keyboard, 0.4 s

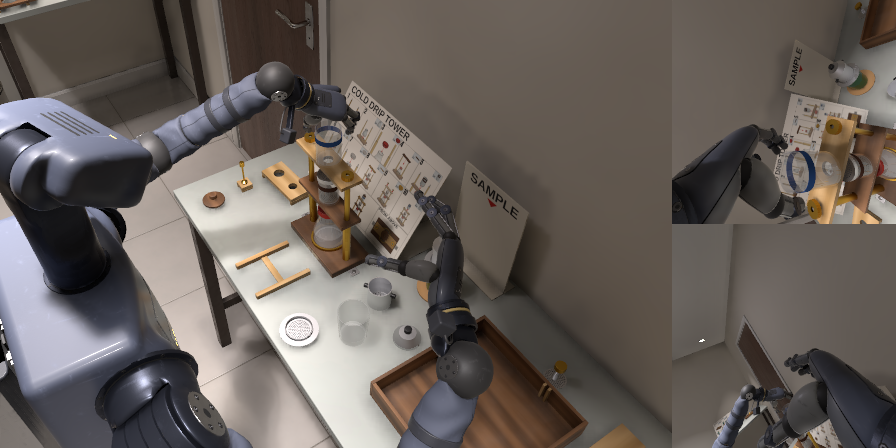R 90 681 628, -70 5 71, 63 -43 65, 96, tips 15 -12 123, 21 106 124, 4 106 125, -13 107 122, -28 104 102. L -16 868 1103, -3 88 48, -100 0 -7, 71, tips 15 -3 124, 24 -89 125, 7 -89 125, -10 -41 64, -22 -40 58. Base. Camera 1251, 0 73 68, 100 0 0

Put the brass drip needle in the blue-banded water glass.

L> r24 ring 0 1 1 little 1 2 2
